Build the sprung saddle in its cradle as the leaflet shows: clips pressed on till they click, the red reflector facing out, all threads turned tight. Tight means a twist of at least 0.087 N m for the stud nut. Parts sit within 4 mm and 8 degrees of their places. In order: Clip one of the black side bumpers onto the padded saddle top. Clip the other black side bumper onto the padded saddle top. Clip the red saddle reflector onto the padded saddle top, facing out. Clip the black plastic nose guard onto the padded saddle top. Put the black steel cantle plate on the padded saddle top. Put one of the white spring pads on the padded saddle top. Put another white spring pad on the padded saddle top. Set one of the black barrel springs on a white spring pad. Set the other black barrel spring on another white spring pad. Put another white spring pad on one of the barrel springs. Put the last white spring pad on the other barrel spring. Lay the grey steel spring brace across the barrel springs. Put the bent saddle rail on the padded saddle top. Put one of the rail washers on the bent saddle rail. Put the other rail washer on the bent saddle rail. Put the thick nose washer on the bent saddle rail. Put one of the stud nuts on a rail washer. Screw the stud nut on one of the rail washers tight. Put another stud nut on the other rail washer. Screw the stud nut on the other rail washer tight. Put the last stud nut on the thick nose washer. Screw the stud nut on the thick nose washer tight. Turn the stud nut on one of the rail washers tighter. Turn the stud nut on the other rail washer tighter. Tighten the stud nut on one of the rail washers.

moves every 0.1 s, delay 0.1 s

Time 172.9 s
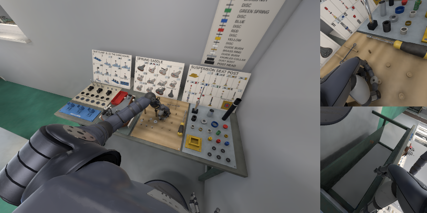C549 R559687247552530580415522548096t515488623i521606624m504606625r487607622l472604602e534609147 L509665364500594466421480443008t518471607i518438608m506457570r490460562l479461556e432616313 E532549

L500496500t500493497i501509496m500500497r500499498l500499498
L500491500t500492496i501509495
L499485500501500500500
L498480500t501491495i502510494m500499498r499499498l500499498
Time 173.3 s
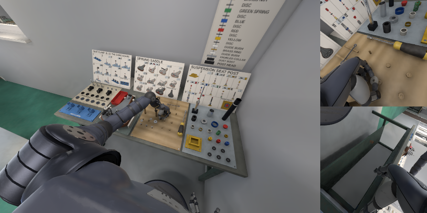C549 R559687247552530580415522548096t515488623i521606624m504606625r487607622l472604602e534609147 L509663364500594466421480443008t518471607i518438608m506457567r491459560l479460554e432616313 E532549

L493472499502500500500e492495501
L487465499503500500500
L477462497504500500500t500490495i502511495m500499498r500499498l500499498
L468462497505500500500
